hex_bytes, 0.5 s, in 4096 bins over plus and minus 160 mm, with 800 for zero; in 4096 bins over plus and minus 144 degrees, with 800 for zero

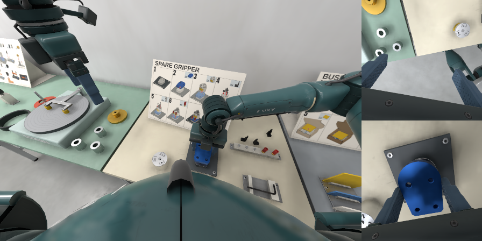R 88 420 227, -1 100 1, 96 1 -27, 63. L -239 173 262, -2 100 0, 76 1 -65, 110. Base. Head 0 48. Camera 1347, 0 74 67, 100 0 0

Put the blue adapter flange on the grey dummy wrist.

7F38348928057F77FF8DF800800800800800800000800800800800800
